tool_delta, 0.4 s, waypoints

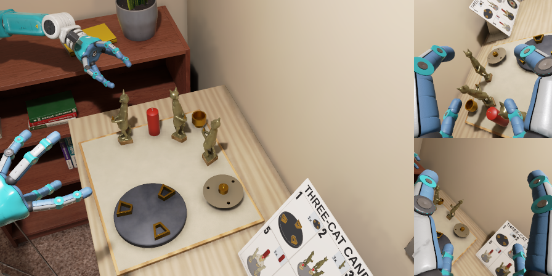R -237 541 431, 61 7 79, 76 25 -60, 126, tips 0 -73 123, 72 0 123, 0 72 123, -72 0 123. L -236 729 909, 78 27 -57, -53 -20 -82, 94, tips 0 56 124, 52 0 123, 0 -52 123, -52 0 123. Base. Camera 1024, 2 74 67, 100 -2 0

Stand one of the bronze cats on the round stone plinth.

R500500501500500500500 L542488566514478524473t500488500i482500500m500518500r518500500 B499500500
